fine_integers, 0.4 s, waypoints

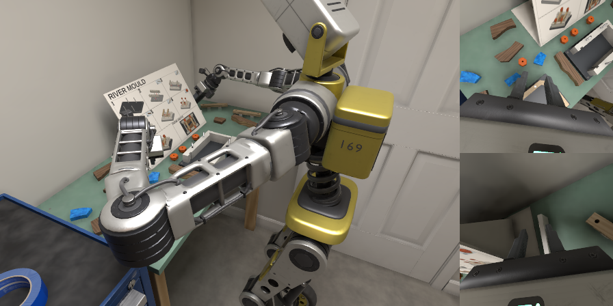R 675 -349 72, 59 31 -75, 4 -93 -36, 37. L 448 213 147, 41 -42 -81, -71 -70 0, 35. Base. Camera -71 671 614, 39 -74 -55, -88 -48 2
67491,-34940,7217,-26390,1009,-8729,3698,44764,21261,14668,25663,-10692,8316,3458,0,0,0

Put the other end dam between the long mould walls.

67475,-34960,5817,-26392,1013,-8721,3398,44762,21265,14667,25664,-10691,8316,3458,0,-2,-3
